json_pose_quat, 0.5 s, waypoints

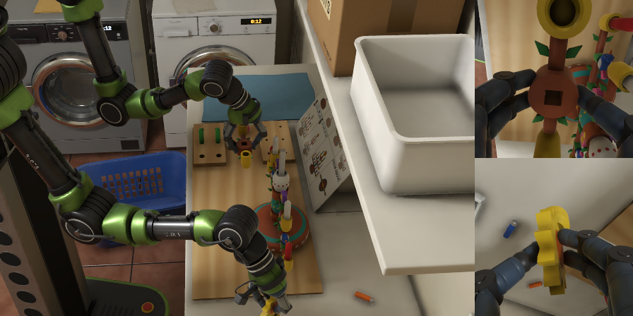R 653 -297 172, 9 13 -99, -82 58 0, 11, tips 0 -15 146, 12 11 146, -12 14 146. L 516 161 232, 0 1 -100, 97 24 0, 31, tips 0 24 144, 12 -24 146, -12 -24 146. Base. Camera 707 -1022 1233, -13 74 -66, 99 17 0
{"right": {"position": [0.653, -0.297, 0.172], "rotation": [0.071, -0.459, 0.885, 0.035], "gripper": 0.011, "thumb": [0.000, -0.015, 0.146], "index": [0.012, 0.011, 0.146], "middle": [-0.012, 0.014, 0.146]}, "left": {"position": [0.516, 0.161, 0.232], "rotation": [0.002, -0.618, -0.786, -0.003], "gripper": 0.031, "thumb": [0.000, 0.024, 0.144], "index": [0.012, -0.024, 0.146], "middle": [-0.012, -0.024, 0.146]}, "base": [0.000, 0.000, 0.000]}

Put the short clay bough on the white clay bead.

{"right": {"position": [0.653, -0.298, 0.172], "gripper": 0.000, "thumb": [0.000, 0.006, 0.136], "index": [0.012, -0.003, 0.140], "middle": [-0.012, -0.003, 0.138]}, "left": {"position": [0.612, 0.075, 0.352], "rotation": [0.003, -0.618, -0.786, -0.001], "gripper": 0.017, "thumb": [0.000, 0.007, 0.138], "index": [0.012, -0.010, 0.142], "middle": [-0.012, -0.009, 0.142]}}
